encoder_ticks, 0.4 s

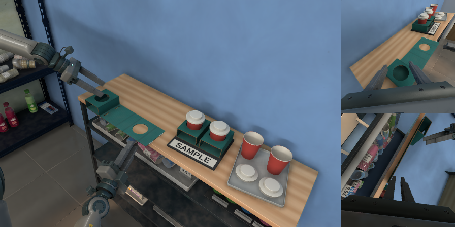R joints -17 17 -12 122 -46 -7 124, 548 -191 18, 96 23 13, -21 37 91, 18. L joints 90 47 -105 112 58 -30 -147, 682 98 95, 50 -58 -64, -76 -65 0, 77. Torso joints 639. Base. Camera 51 -647 724, 67 40 -63, 55 -83 6
1852,2241,1906,3441,1523,1967,3453,18,3073,2583,855,3322,2711,1709,381,77,639,0,0,2048

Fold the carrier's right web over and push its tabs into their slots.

1838,2049,1924,3465,1524,1813,3522,18,3072,2582,855,3321,2710,1708,381,77,639,0,0,2048
